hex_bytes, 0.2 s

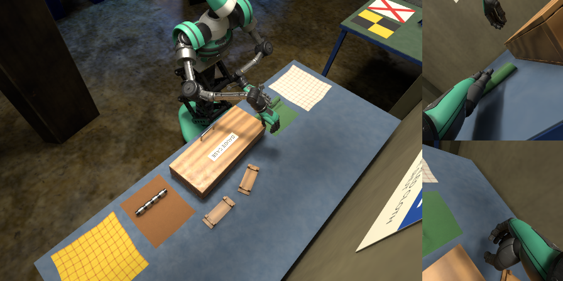R 316 1094 850, 1 100 0, 94 -1 -34, 26, tips 15 26 124, 21 67 125, 4 67 125, -12 67 122, -27 69 109. L 304 1255 1129, 37 88 -31, -61 48 63, 29, tips 57 -104 74, 27 -143 97, 4 -153 102, -17 -145 97, -40 -122 85. Base. Camera 2069, 2 82 57, 100 -2 0

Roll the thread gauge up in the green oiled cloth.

800800800800800800BBE80080080080080080080080080080080080080080080080482082B80E7FD800B25800800800800800800800800800800800800800800800800800800
